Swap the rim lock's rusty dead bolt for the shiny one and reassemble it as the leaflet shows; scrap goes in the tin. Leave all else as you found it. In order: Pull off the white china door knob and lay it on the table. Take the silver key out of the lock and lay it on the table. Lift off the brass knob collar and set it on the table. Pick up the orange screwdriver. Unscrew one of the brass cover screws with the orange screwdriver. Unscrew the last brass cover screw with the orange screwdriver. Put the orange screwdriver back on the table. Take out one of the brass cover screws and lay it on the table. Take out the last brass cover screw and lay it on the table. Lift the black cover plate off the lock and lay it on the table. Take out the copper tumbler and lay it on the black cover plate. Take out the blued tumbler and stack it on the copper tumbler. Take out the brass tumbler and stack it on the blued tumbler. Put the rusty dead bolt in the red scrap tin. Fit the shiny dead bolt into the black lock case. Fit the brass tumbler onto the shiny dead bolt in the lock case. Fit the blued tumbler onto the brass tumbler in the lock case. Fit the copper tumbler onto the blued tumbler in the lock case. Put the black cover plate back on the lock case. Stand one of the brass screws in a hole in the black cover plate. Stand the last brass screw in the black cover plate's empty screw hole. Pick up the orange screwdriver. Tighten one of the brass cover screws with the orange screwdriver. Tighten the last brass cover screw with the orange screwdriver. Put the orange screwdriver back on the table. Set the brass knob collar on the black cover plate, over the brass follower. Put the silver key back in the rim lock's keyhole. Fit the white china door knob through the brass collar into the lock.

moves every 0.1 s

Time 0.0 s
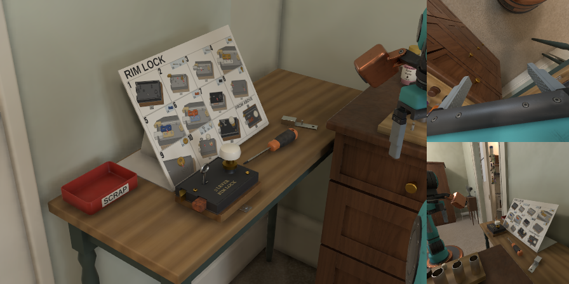C530 R599634471500600500408500461110

R499499499
R499499498
R498499498 B500498500
R496498496 B501496500
R495498495 B501495500
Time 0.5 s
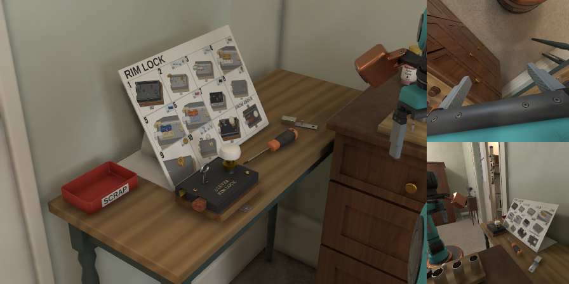C530 R599634472500600500408500461110

R492499494 B501494500
R491499492 B502492500
R489499492 B502490500
R488499491 B502488500
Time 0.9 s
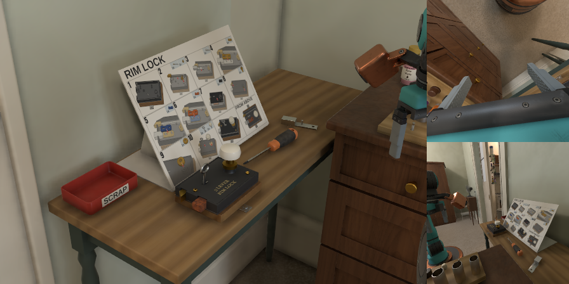C530 R599634472500600500408500461110

R486498490 B502487500
R485498489 B503487500
R484499489 B503486500
R483499487 B503485500
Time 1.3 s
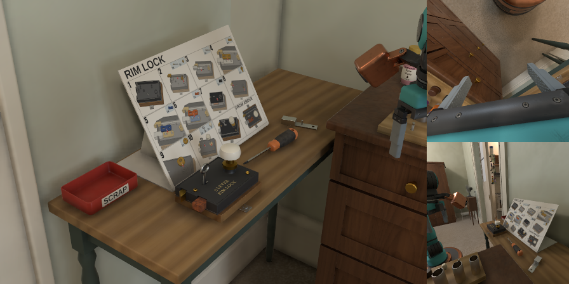C530 R599634472500600500408500461110

R483499487 B503484501
R482498486 B504484501
R481499487 B504484500
R481499486 B503484500
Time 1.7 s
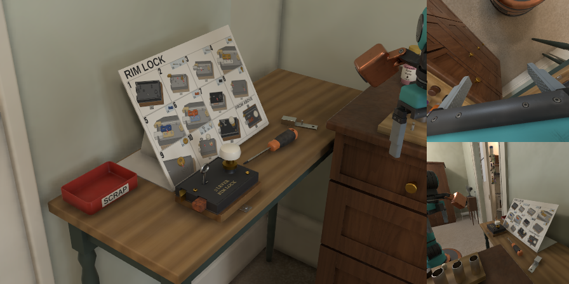C530 R599634472500600500408500461110

R481499486 B503484500
R481498486 B503484500
R482499488 B503484500
R483499488 B503485500
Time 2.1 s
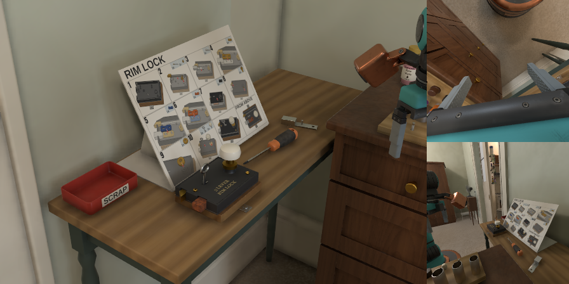C530 R599634472500600500408500461110

R484499488 B503486500
R485499489 B503487500
R486498489 B502488500
R487498490 B502490500
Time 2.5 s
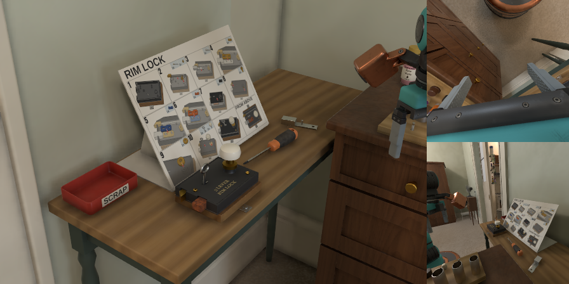C530 R599634472500600500408500461110

R488498491 B502491500
R490499493 B502492500
R493500494 B501494500
R494499495 B501496500
